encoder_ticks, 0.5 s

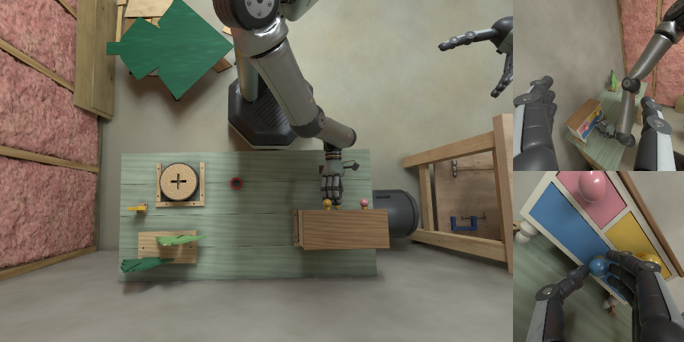R joints 46 6 -117 42 -59 -102 -123, 575 -286 84, 73 -69 1, -42 -44 80, 27, tips 0 -23 145, 23 20 146, 0 22 147, -23 20 147. L joints 45 43 -24 105 -64 39 127, 498 54 559, -13 -99 -7, -94 14 -32, 126, tips 0 76 145, 23 -74 147, 0 -74 147, -23 -74 147. Torso joints 936. Base. Camera 376 -503 1190, -7 8 -99, 70 71 0
2570,2114,720,2531,1382,891,650,27,0,-23,145,23,20,146,0,22,147,-23,20,147,2556,2533,1772,3245,1319,2493,3495,126,0,76,145,23,-74,147,0,-74,147,-23,-74,147,936,0,0,2048

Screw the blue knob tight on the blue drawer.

2577,2137,725,2576,1460,877,795,9,0,-14,142,23,16,145,0,15,145,-23,15,145,2555,2533,1772,3246,1320,2493,3495,126,0,76,145,23,-74,147,0,-74,147,-23,-74,147,936,0,0,2048
